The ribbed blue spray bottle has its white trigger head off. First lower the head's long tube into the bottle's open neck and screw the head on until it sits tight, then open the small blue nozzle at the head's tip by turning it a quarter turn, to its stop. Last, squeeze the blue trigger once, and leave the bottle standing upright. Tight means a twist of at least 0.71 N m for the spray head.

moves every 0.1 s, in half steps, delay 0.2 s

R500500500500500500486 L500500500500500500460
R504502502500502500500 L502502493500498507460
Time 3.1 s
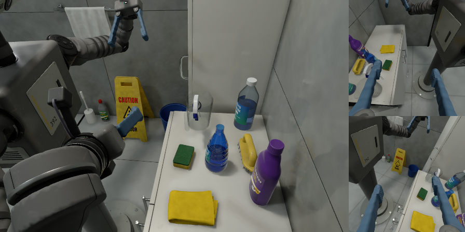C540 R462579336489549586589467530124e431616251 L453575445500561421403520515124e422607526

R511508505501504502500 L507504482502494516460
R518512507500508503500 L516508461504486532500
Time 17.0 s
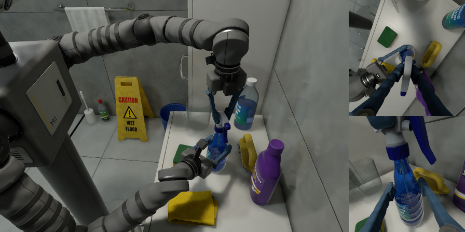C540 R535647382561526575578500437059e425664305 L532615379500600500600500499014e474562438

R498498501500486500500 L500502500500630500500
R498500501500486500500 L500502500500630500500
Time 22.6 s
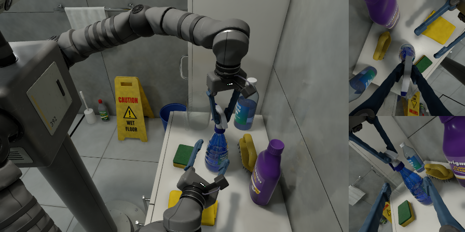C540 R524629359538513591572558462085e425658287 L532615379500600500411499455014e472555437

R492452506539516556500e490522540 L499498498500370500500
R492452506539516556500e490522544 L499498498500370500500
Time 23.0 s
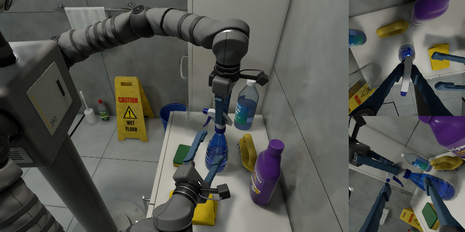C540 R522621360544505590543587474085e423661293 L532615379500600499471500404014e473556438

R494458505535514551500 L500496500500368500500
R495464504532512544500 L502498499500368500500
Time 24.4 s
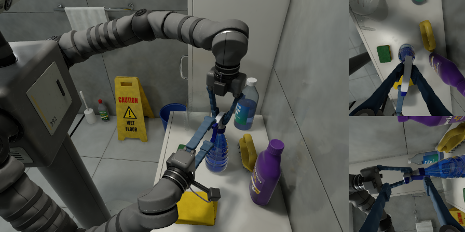C540 R522610363552500585500600500085e424664304 L532616379500600500585500447014e474558438

R515500524500500500460
R508500514500500500484
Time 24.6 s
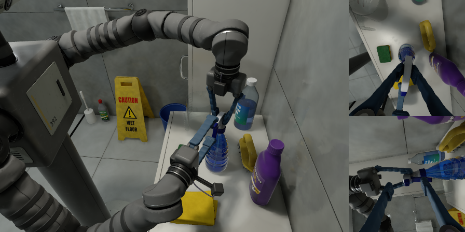C540 R524610366552500586501600500045e426663305 L532616379500600500585500447014e474558438

hold
hold
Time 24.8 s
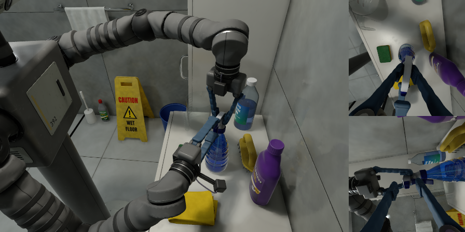C540 R525610368551500586501600500045e427663306 L532616379500600500585500447014e474558438

hold
hold
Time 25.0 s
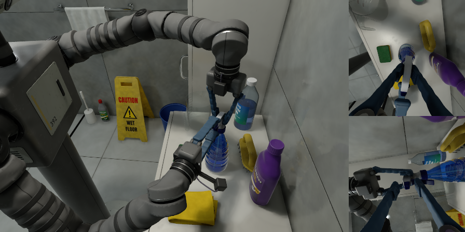C540 R525610368551500586501600500029e427663307 L532616379500600500585500447014e474558438

hold
hold
R500500500500500500480
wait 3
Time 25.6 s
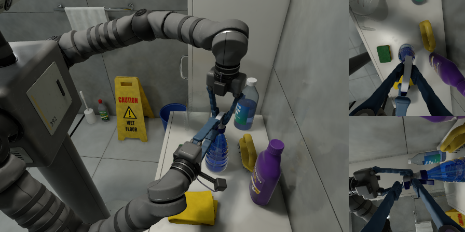C540 R525610368552500586501600500029e427663307 L532616379500600500585500447014e474558438

hold
R500500500
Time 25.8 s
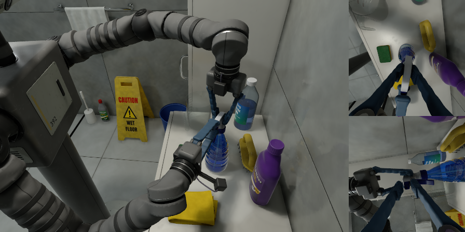C540 R525610368552500586501600500013e427663306 L532616379500600500585500447014e474558438

R500500500490500480500
R500500500471500447496e497496480
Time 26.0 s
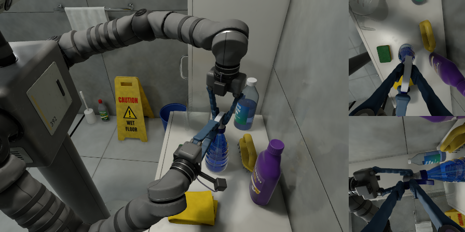C540 R525610368552500586501600500013e427663306 L532616379500600500585500447014e474558438

R500500500452500418500e498492464
R500500500442502404500e498488457
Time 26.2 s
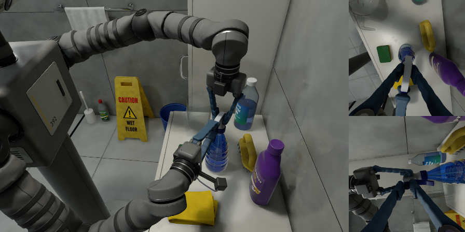C540 R525610368551499586513599493013e427663305 L532616379500600500585500447014e474558438

R500500500440502398500e497486452
R500500500440500398500e499484451
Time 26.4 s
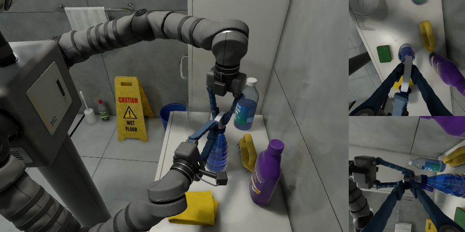C540 R525610368551499586541588476013e427662301 L532616379500600500585500447014e474558438

R500500500440500398500e500484453
R500500500438500399500e500482456
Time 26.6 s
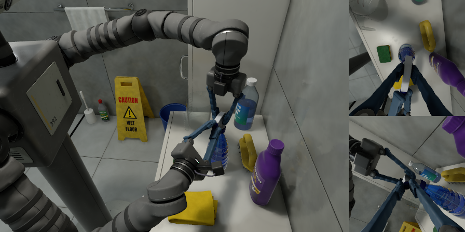C540 R525610368552499586566565461013e427661297 L532616379500600500585500447014e474558438

R500500500445502409500
R500500500456502426500
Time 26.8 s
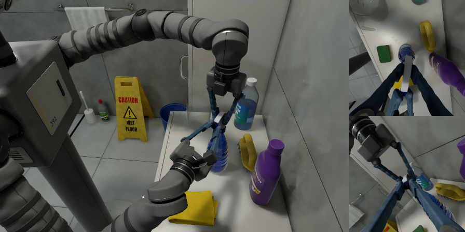C540 R525610368551499586581533452013e427659293 L532616379500600500585500447014e474558438

R500500500470500450500
hold
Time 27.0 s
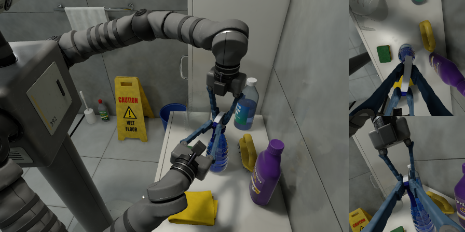C540 R525610368552499586586504448013e426658290 L532616379500600500585500447014e474558438

hold
hold
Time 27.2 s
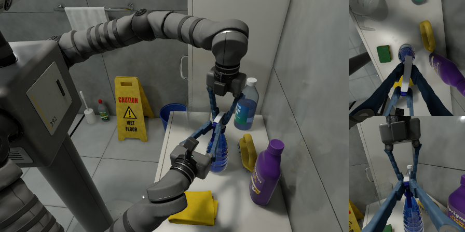C540 R525611368551499586586492449013e427657289 L532616379501600500585500447014e474558438

R500500500499500498500
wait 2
R500500500500500500540
R500500500500500500540
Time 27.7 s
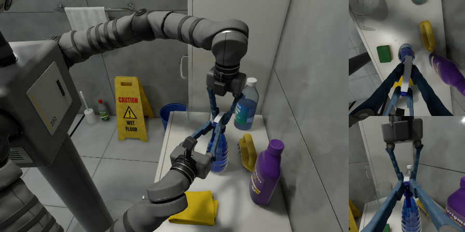C540 R525611368551499586586492449013e427657288 L532616379501600500585500447014e474558438

R500500500499500498540
R500500500499500498540
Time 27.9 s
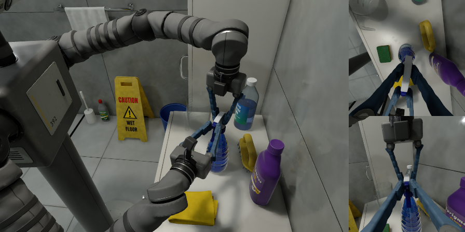C540 R525611368551499586586492449022e427657288 L532616379500600500585500447014e474558438

R500500500500500500540
R500500500500500500540
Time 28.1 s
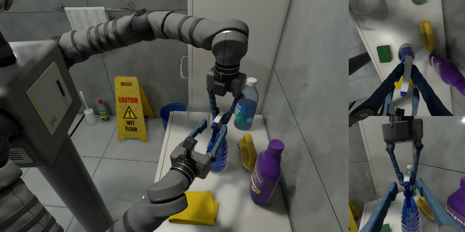C540 R525611368551499586585491449062e427657288 L532616379501600500585500447014e474558438

R500500500500500500528
hold
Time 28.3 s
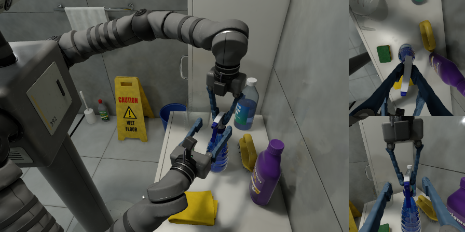C540 R525611368551499586585491449102e427657288 L532616379501600500585500447014e474558438

R499508496502500503500 L500498500500476500500
R502526489506500508500 L500496500500434500500
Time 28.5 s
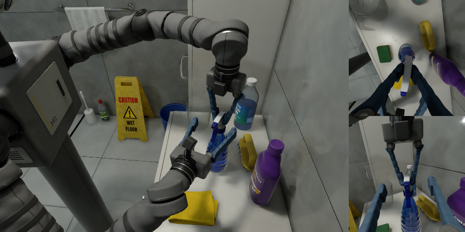C540 R525611368551499586585491449106e427657288 L532616379501600500585500447014e474558438

R504542485507500512500 L502496499500398500500
R505552486507500512500 L502496499500380500500
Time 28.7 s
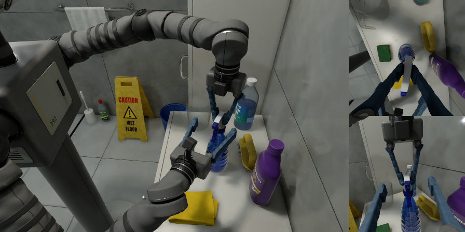C540 R525612367551499586586493449106e426658288 L532616379500600500592500460014e474559438

R506550491506500508500 L503496500500376500500
R508552494 L500496500500374500500
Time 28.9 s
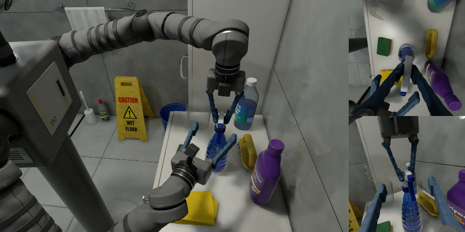C540 R526617366551499586586498449106e423659288 L532616379500600500600500496014e474559438

R514542505501500502500 L500498503500374500500
R521524522 L498500501500374500500
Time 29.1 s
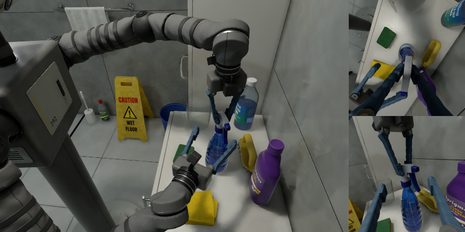C540 R527621365551499586586500449106e422660289 L533615379500600501594500534014e474560438

R528508544e527502537 L501502502500398500500e504518502
R535500561 L500500500500438500500
